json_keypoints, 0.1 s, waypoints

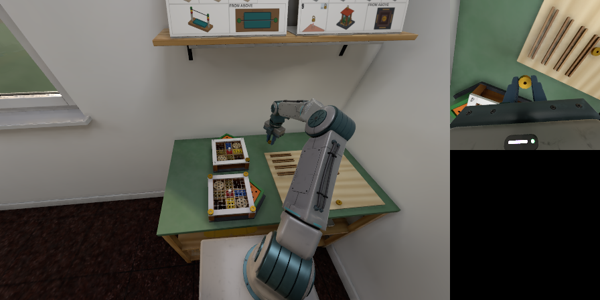R 669 -175 140, 1 0 -100, -85 -53 -1, 23. Base. Camera 4 144 773, 69 -5 -72, -7 -100 0
{"arm": {"points": [668.1, -175.7, 259.9, 687.1, -163.6, 140.1, 650.3, -186.6, 139.8]}, "base": [0.0, 0.0, 0.000]}

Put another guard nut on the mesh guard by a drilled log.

{"arm": {"points": [688.0, -145.9, 265.0, 702.0, -133.8, 145.3, 677.4, -156.2, 144.8]}}
